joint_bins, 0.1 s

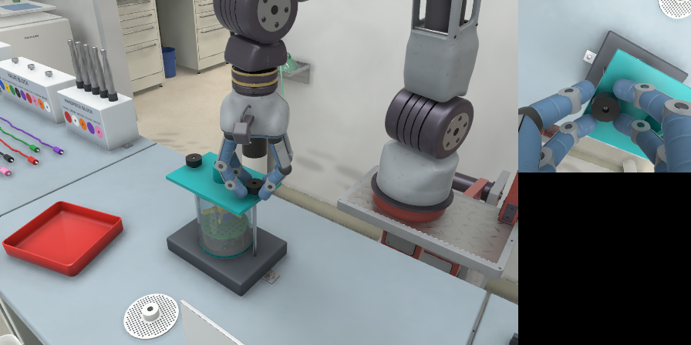R joints 16 5 116 -1 58 44, 703 -116 180, 0 -1 -100, 50 -86 1, 16, tips 18 -16 147, 18 16 147, -18 16 147, -18 -16 146. Torso joints 355. Base. Camera 1080 207 511, -65 -54 -53, -64 77 0

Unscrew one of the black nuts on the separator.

128 128 128 127 128 171 32 128 128 128 128 128 128 128 128 128 128 128 128 128 128 128 128
